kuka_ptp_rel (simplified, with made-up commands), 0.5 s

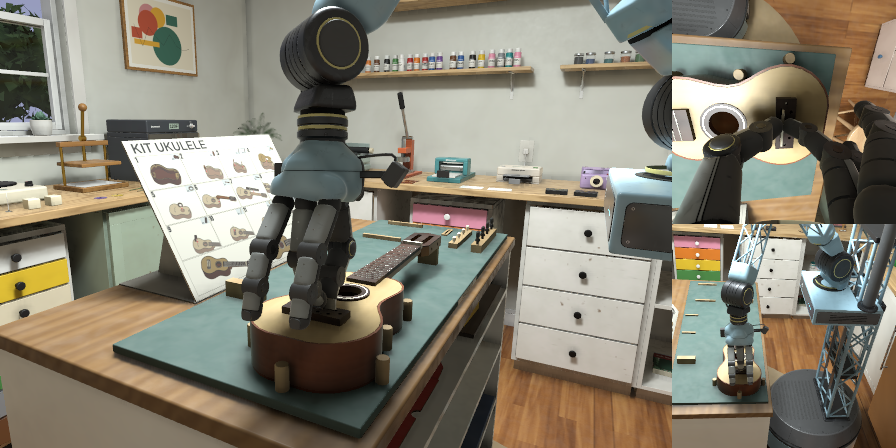R joints -21 35 28 114 -13 34 -35, 464 442 106, -7 12 -99, 1 99 12, 0, tips 0 -13 175, 30 95 176, 0 8 178, -30 95 176. Torso joints 541. Base. Camera 197 908 307, 46 -86 -22, -88 -47 1

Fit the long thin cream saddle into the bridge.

PTP_REL {A1 -2.20, A2 -1.15, A3 -1.81, A4 1.57, A5 -2.13, A6 -2.71, A7 2.32}
